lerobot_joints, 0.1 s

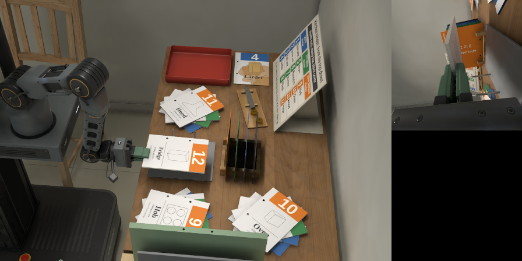R joints 20 57 137 -19 -102 -94, 471 -85 110, 100 -2 -1, -1 0 -100, 4. Torso joints 521. Base. Camera 741 -1237 1464, -6 69 -73, 100 9 0
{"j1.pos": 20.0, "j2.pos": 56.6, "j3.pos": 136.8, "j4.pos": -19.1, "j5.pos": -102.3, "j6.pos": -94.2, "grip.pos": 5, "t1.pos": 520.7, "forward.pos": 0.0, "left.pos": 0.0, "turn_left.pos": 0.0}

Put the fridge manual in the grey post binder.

{"j1.pos": 10.4, "j2.pos": 57.2, "j3.pos": 136.6, "j4.pos": -10.4, "j5.pos": -103.4, "j6.pos": -92.4, "grip.pos": 0, "t1.pos": 520.8, "forward.pos": 0.0, "left.pos": 0.0, "turn_left.pos": 0.0}
